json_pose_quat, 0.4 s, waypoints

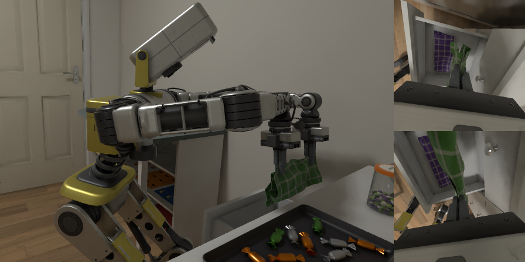R 480 4 854, 13 -11 -99, 75 -64 17, 3. L 600 147 853, 13 -11 -99, 75 -64 17, 3. Base. Camera 343 -814 1142, -15 96 -23, 98 18 7
{"right": {"position": [0.480, 0.004, 0.854], "rotation": [0.079, 0.904, 0.419, 0.034], "gripper": 0.003}, "left": {"position": [0.600, 0.147, 0.853], "rotation": [0.078, 0.904, 0.419, 0.034], "gripper": 0.003}, "base": [0.000, 0.000, 0.000]}

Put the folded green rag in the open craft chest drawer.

{"right": {"position": [0.480, 0.004, 0.815], "gripper": 0.006}, "left": {"position": [0.600, 0.147, 0.814], "gripper": 0.004}}
